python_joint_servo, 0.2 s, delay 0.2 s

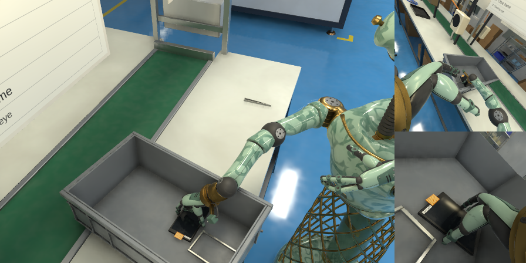R joints 98 -4 45 35 93 65 -82, 577 -120 17, 10 8 -99, 62 -78 0, 52, tips 13 -6 105, 12 80 105, 5 37 53. L joints 151 66 95 129 112 69 -45, 300 81 354, 22 -91 -36, -88 -35 33, 81, tips 13 10 103, 18 -89 104, 3 -89 105. Torso joints 579. Camera 779 413 908, -29 -67 -68, -92 39 0
right.servo_j([1.703, -0.073, 0.785, 0.615, 1.631, 1.130, -1.429])
right.gripper.move(0.052)
right.move_thumb(0.013, -0.006, 0.105)
right.move_index(0.012, 0.080, 0.105)
right.move_middle(0.005, 0.037, 0.053)
left.servo_j([2.640, 1.147, 1.659, 2.243, 1.962, 1.201, -0.787])
left.gripper.move(0.081)
left.move_thumb(0.013, 0.010, 0.103)
left.move_index(0.018, -0.089, 0.104)
left.move_middle(0.003, -0.089, 0.105)
torso.move(0.579)

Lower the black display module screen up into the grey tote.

right.servo_j([1.704, -0.069, 0.786, 0.621, 1.631, 1.127, -1.428])
right.gripper.move(0.060)
right.move_thumb(0.013, -0.009, 0.103)
right.move_index(0.012, 0.090, 0.103)
right.move_middle(0.005, 0.037, 0.057)
left.servo_j([2.640, 1.147, 1.659, 2.244, 1.961, 1.200, -0.785])
